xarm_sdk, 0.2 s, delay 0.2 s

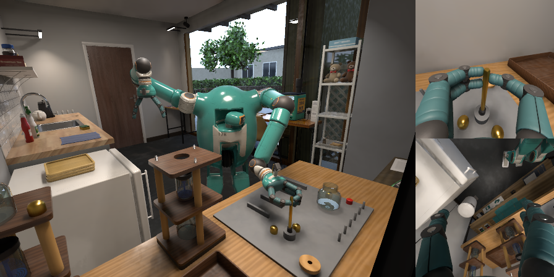R 249 -421 1158, 0 -1 -100, 0 100 -1, 126, tips 0 -75 146, 12 74 147, -12 74 147. L 696 131 910, 95 26 -17, 27 -96 1, 5, tips 0 14 129, 12 -8 131, -12 -9 131. Base. Camera 1259 -154 1315, -96 2 -28, 3 100 -5
right.set_servo_cartesian([249.4, -420.8, 1157.6, -179.7, 0.0, 179.8])
right.set_gripper_position(850)
right.move_thumb(0.0, -74.9, 145.6)
right.move_index(11.5, 73.6, 146.7)
right.move_middle(-11.5, 73.6, 146.7)
left.set_servo_cartesian([696.3, 131.3, 910.0, 177.9, -80.2, 17.5])
left.set_gripper_position(35)
left.move_thumb(0.0, 13.6, 129.3)
left.move_index(11.5, -8.2, 130.6)
left.move_middle(-11.5, -9.2, 130.7)
base.move(0.0, 0.0, 0.0)

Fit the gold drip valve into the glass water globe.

right.set_servo_cartesian([249.1, -420.8, 1157.4, -179.7, 0.0, 179.8])
left.set_servo_cartesian([668.1, 142.8, 978.4, 178.0, -79.7, 29.8])
left.set_gripper_position(0)
left.move_thumb(0.0, 10.2, 127.5)
left.move_index(11.5, -5.5, 129.4)
left.move_middle(-11.5, -5.5, 129.3)
